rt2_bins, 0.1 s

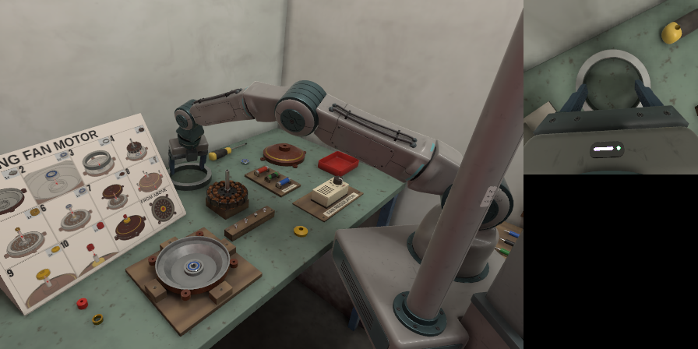R 566 580 42, 33 11 -94, 29 -96 -1, 88. Camera -415 515 590, 85 -16 -51, -16 -99 5

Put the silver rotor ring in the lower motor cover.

0 128 128 126 126 128 130 52
